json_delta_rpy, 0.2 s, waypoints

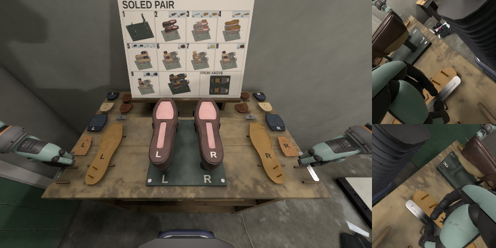R 378 -351 62, 0 0 -100, 0 100 0, 4, tips 15 26 91, 16 48 92, 5 37 55. L 376 350 61, 0 1 -100, 0 100 1, 4, tips 15 -26 90, 16 -48 92, 5 -37 54. Base. Head 0 33. Camera 236 0 418, 64 0 -77, 0 -100 0

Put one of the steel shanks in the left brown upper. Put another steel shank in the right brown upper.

{"right": {"position": {"x": 9.0, "y": 42.1, "z": 22.5}, "rotation": {"roll": 0.2, "pitch": 0.0, "yaw": 0.0}, "grip": 0.00, "thumb": {"thumb_x": 0.6, "thumb_y": 4.8, "thumb_z": -2.0}, "index": {"index_x": 0.5, "index_y": -4.0, "index_z": -2.0}, "middle": {"middle_x": 0.0, "middle_y": 0.1, "middle_z": 0.0}}, "left": {"position": {"x": 9.1, "y": -43.1, "z": 22.5}, "rotation": {"roll": -0.6, "pitch": 0.5, "yaw": 0.1}, "grip": 0.00, "thumb": {"thumb_x": 0.5, "thumb_y": -4.5, "thumb_z": -1.5}, "index": {"index_x": -0.2, "index_y": 3.4, "index_z": -2.1}, "middle": {"middle_x": -0.1, "middle_y": 0.0, "middle_z": 0.8}}, "head": {"pan": -0.2, "tilt": -0.2}}
